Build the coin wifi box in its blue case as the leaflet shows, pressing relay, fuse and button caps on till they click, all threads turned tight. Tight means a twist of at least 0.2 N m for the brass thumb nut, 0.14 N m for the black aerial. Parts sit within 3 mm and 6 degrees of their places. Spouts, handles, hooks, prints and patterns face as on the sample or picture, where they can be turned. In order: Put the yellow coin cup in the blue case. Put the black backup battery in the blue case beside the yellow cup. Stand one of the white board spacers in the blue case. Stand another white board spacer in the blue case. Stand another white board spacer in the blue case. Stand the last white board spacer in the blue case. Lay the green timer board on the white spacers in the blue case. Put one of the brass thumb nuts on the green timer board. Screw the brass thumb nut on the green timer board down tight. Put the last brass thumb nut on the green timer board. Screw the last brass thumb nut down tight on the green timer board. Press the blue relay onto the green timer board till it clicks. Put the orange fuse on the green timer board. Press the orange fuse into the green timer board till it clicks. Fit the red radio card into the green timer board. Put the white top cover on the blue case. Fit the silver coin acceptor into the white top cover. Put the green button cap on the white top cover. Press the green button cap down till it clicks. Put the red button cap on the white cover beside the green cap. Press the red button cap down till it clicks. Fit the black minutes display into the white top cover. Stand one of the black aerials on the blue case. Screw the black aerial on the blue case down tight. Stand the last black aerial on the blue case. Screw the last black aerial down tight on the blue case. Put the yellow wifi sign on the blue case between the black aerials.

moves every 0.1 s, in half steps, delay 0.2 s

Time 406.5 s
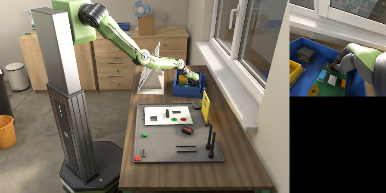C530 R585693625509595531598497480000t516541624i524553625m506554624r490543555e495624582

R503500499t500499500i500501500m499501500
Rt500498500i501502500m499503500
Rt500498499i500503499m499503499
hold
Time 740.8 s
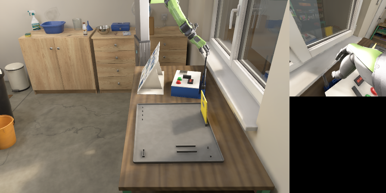C530 R606639648542588524546502411041t515519624i524575625m507575625r490540566e551566718

R490432522508466500500t500501500i500499500m500499500
R490438522508470500500t501507499i500496499m500496499r500500499
R492448521506474500500t500502500i500499500m500499500r500500501
R492460518504480502500t501509498i499495499m500495498r500500499
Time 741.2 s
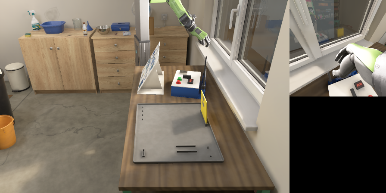C530 R604625652533586538566507426033t515523624i524571625m506571625r490540566e554561718

R497476511503488500500t500499500i500501500m500501500r500500501
Rt500498501m500501501
Ri501502501
R499500501
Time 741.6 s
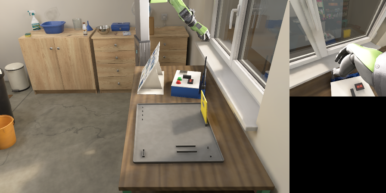C530 R603618655528586543575509434025t516528623i523568625m506568624r490540566e556559717

Rt500499500
B500500499
B500500490
B500500473
R497500500 B500500454
R493500498 B500500441
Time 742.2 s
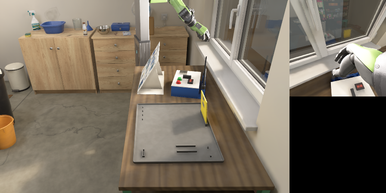C530 R601618655528586543574509434030t515524625i524569626m507570626r490540566e555559717

R491500497 B500500435
B500500437
B500500447
B500500463
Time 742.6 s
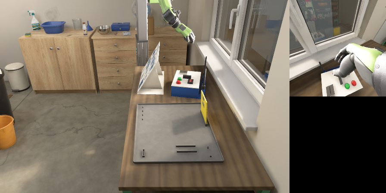C530 R571618644535586538563509423030t515524625i524569626m507570626r490540566e536559713

R506498502 B500500482
B494500496
R507500500 B480500501
B464500501
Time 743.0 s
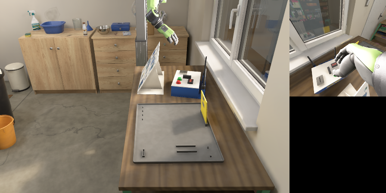C530 R548618639539586534554509416030t515524625i524569626m506570626r490540566e521559712

B451500500
B444500500
B442500500
B447500500
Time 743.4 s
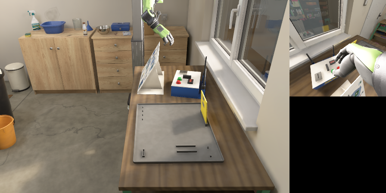C530 R538618640538586534554509416030t515524625i524569626m507570626r490540566e509559712

B456500500
B470500500
B486500500
B495500502
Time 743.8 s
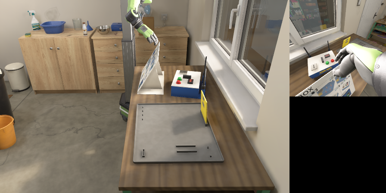C530 R513618641539585534554509416030t515524625i524569626m506570626r490540566e487559713

B496500508
B492500516
B487500524
R494498501 B482499530
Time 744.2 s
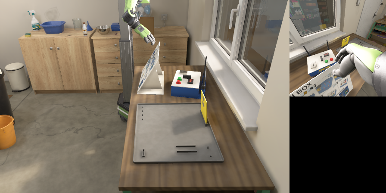C530 R511618641539586534554509417030t515524625i524569626m506570626r490540566e483559713

B478499537
R502500501 B475499542
R504500501 B471499548
B467498554
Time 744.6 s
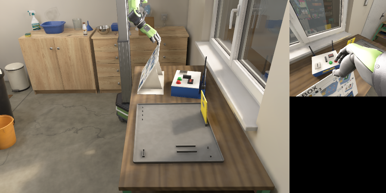C530 R521618645536586538561509422030t515524625i524569626m506570626r490540566e487559714

B464498560
B462498564
R499500501 B459497568
B456497573
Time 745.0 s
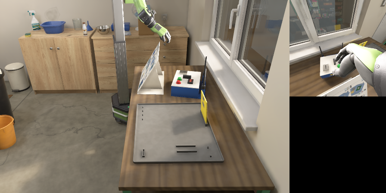C530 R538618653529586543573509432030t515524625i524569626m506570626r490540566e493559716

B454497577
R500500500 B453496579
B451496583
B450496583
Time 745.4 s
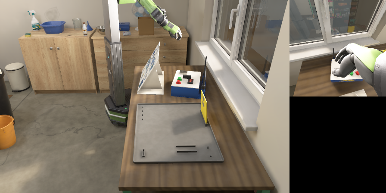C530 R557618668520586548585509449030t515524625i524569626m507570626r490540566e500559721

B449496584
B448495587
B448495587
B448495586
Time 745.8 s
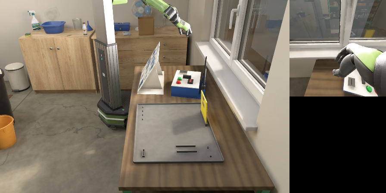C530 R576618691507586551595509472030t515524625i524569626m507570626r490540566e508558728

B448496584
B449496584
B450495584
B452496582
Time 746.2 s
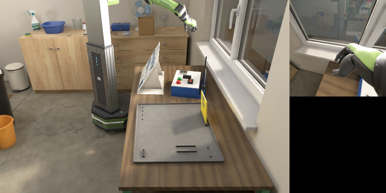C530 R588618719494586551600509497030t515524625i524569626m507570626r490540566e513558737

B453496576
B455496573
B458496571
B460497565
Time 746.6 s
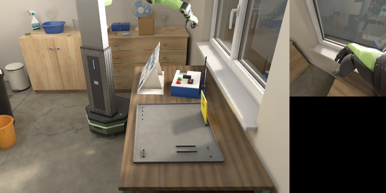C530 R593618747482586548597509521030t515524625i524569626m506570626r490540566e516558746

R500500500 B463497559
B466497555
B470497550
B473498542
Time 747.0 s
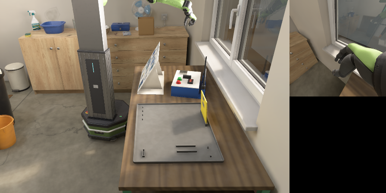C530 R592618770472586544591509540030t515524625i524569626m506570626r490540566e517558754

R500500500 B477498535
B481498528
B485499523
R500500500 B488499516
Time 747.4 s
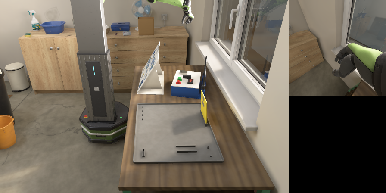C530 R589618787467586539585509552030t515524625i524569626m507570626r490540566e516559761

R499500497 B492499511
B497499506
B497499502
B492499502
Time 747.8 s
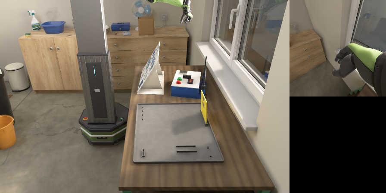C530 R587618792465586538582509557030t515524625i524569626m507570626r490540566e516559762

B485499501
R499498497 B478499498
B471499494
B464500491
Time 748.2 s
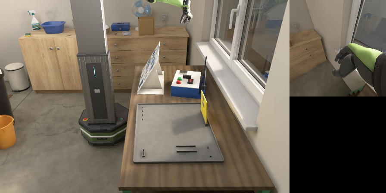C530 R586618792464586537581509558030t515524625i524569626m507570626r490540566e515559760

B458500488
B452501489
B446501490
B442501490
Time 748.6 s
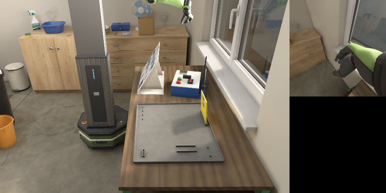C530 R586618778464586537581509558030t515524625i524569626m507570626r490540566e516559747

B438501492
B434502492
B430502493
B428502495
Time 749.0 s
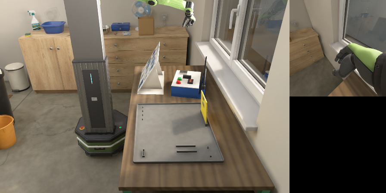C530 R587618753464586537581509558030t515524625i524569626m507570626r490540566e516559722

B426502497
R498498499 B425502497
B424502499
B424502500
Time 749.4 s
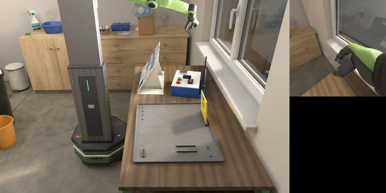C530 R587618720465586538582509557030t515524625i524569626m507570626r490540566e516559690

B426502501
B428501502
B429501503
B432501502
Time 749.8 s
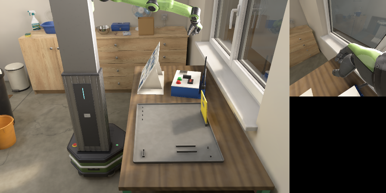C530 R587618686465586538582509556030t515524625i524569626m507570626r490540566e515559657

B435501501
B440501502
B445501502
B450501502
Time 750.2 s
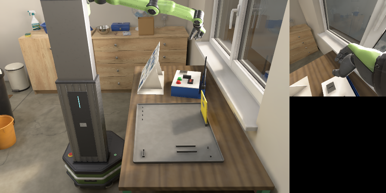C530 R586618657465586538582509556030t515524625i524569626m507570626r490540566e515559628

B455500502
B461500502
B468500501
B474500500
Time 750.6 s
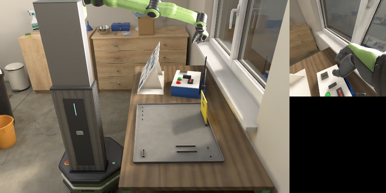C530 R586618636465586538582509556030t515524625i524569626m506570626r490540566e514559607

B481500501
B488500501
B495500499
B499500490
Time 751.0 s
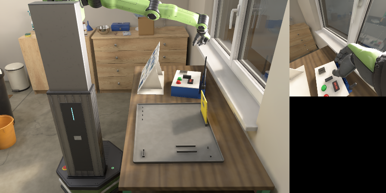C530 R585618624465585538582509556030t515524625i524569626m506570626r490540566e514559595

B501500476
R499500497 B500500459
B500500445
R499500490 B500500435
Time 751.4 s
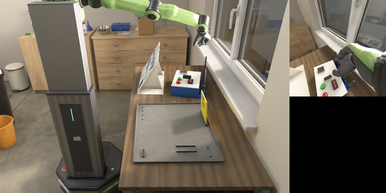C530 R586618620466586539583509554030t515524625i524569626m507570626r490540566e514559591

R499498493 B500500429
B500500426
R499498502 B500500428
B500500434
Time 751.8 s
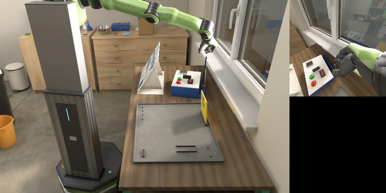C530 R589618583473586544592509539030t515524625i524569626m507570626r490540566e513559569

B500500442
R500500502 B500500454
R501500504 B500501469
B500501486
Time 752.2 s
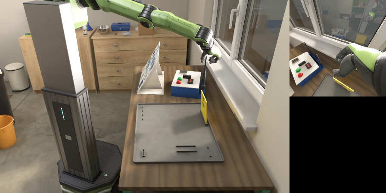C530 R584618544482586549598509520030t515524625i524569626m507570626r490540566e506559545

R503498508
hold
hold
hold
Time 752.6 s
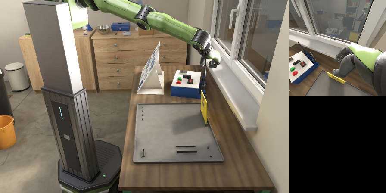C530 R581618533485585550599509514030t515524625i524569626m506570626r490540566e504559538

R498500498
hold
hold
R503514505498502498500 B500500500
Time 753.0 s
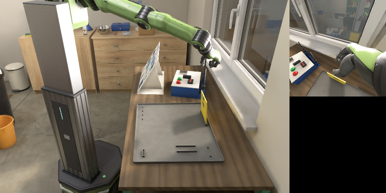C530 R581618534485586550599509514030t515524625i524569626m507570626r490540566e504559539

R505530507496504497500
R507544507495506495500
R509552509495508495500t500505500i500495500m500495500
R506552513495508495500t500505499i499497499m500497499r500500499
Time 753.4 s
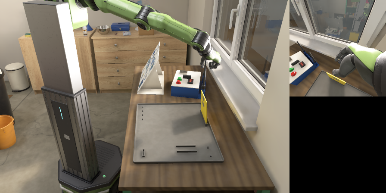C530 R582621534486586549599508513030t515524625i524569626m506570626r490540566e504559538

R504548513495508495500t501515496i499492498m500493497r500500497
R503538510495506495500t500504499i499497499m500497499r500500499
R503528508496504497500t501512497i499493499m499493498r500500499
R501516504498504498500t499494502i500502501m500501501r500500502
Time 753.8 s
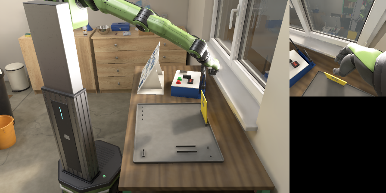C530 R583632536492588546600505507019t515531623i523565625m506565624r490540565e502561537

Rt500504499i500498500m500498500r499500500
Rt499492502i501504501m500503502r500500501
Rm500502501
hold
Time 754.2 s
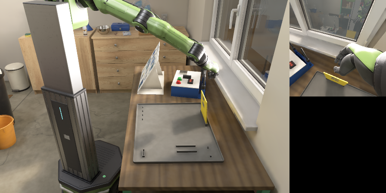C530 R584636537495589545600504505013t515534623i523562625m506562624r490540566e501562536

R500508500e500506500
R500522500e500522500
R500538500e500536500
R500550500e498546500
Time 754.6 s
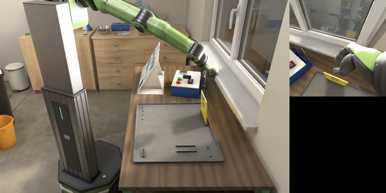C530 R584636537495589545600504505019t515530624i524564625m506564625r490540566e501563536

R500556500e498550498
R500552500e498548500
R500550500e500546500
R502546500e500544500
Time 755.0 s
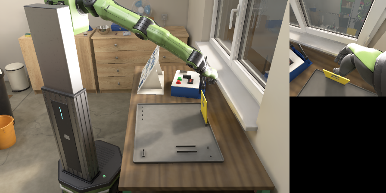C530 R584646537495589545600503504020t515529624i524564625m506564625r490540566e501572536

R502546500e500544500
R502544498e500544500
R500536498e502542500
R500522500e504528503
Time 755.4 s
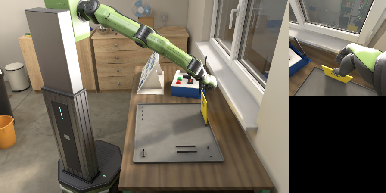C530 R584657538495589544600503504020t515529624i524564625m506564625r490540566e501582536

Re502512500
R500500500
hold
hold
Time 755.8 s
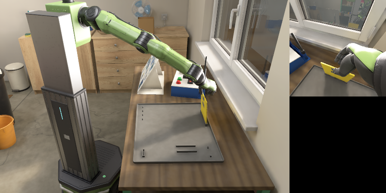C530 R584662537494589545600504505020t515529624i524564625m506564625r490540566e501588536

hold
hold
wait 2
R500510500498502500500
R500522500498506498500
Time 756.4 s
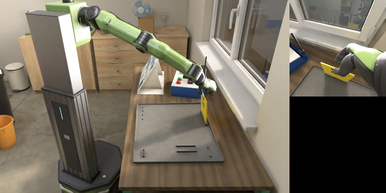C530 R584662537495589545600504505020t515529624i524564625m506564625r490540566e501588536

R500528500497506495500
R500526500497506495500
R500522500495504495500
R500518502t500504500i500497500m500496500
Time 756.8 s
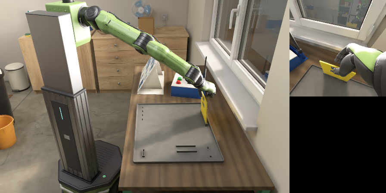C530 R584666537498590543600501501020t515529624i524564625m506564625r490540566e501589536

R500510502i500496500m500495500
Rt500504500i500496500
R502500500498502498500t500504500i500495500m500495500
R506500501497502495500i500496500m500495500
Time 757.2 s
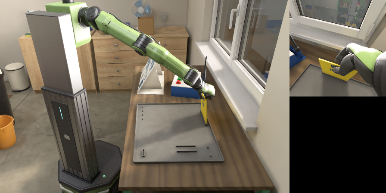C530 R584669537500591541600500499013t515533624i524561625m506560625r490540566e500591535

R508498501497502495500t500503500i500495500m500495500
R508498501496502497500t500504500i500495500m500495500
R508498501496502497500i500495500m500495500
R506500501t501500500i500496500m500499500
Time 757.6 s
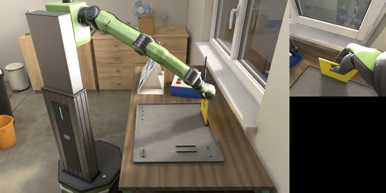C530 R586669537503592540600497498004t515536624i524556625m506555625r490540566e500591535

R504500501498500498500t502518493i498492496m499492495r500500499
Rt505536481i496485492m498484489r500500497
Rt507546470i494479488m498478485
Ri494479488r500500497
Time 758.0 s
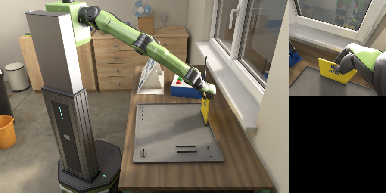C530 R587669537505592538600496498000t515538624i524553625m506553625r490540565e500590536

R500498500i494478488m497478485r500500497
R500490500e500492500
R500476500t507543472m498477485r500500497e500478500
R498466500e500466500
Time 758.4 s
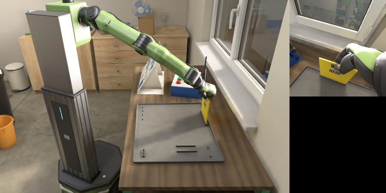C530 R587669537505592538600496498000t515540623i523553625m506553625r490540561e500591536

R496468499r500501497e498468500
R496482499
hold
Rr500501498
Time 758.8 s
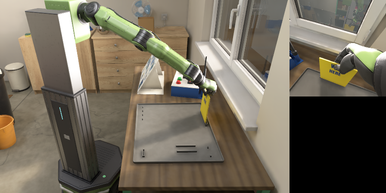C530 R587663537505592538600496498000t515540623i523553625m506553625r490541558e500585536

R502498500
hold
hold
hold
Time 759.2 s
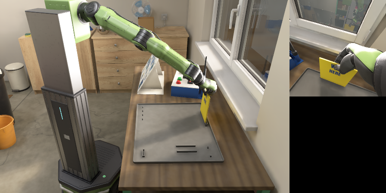C530 R587663537504592538600496498000t515540623i523553625m506553625r490542556e500585536

hold
hold
R500496500e500496500
R500482502e500484500
R498468502e500468500
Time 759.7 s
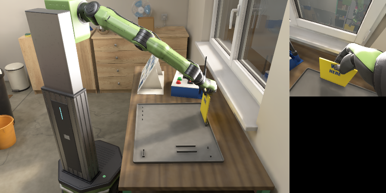C530 R587663537505592538600496498000t515540623i523553625m506553625r490542556e500584536

R498460502e498462500
R498468500e498468500
R498482500e498484500
hold
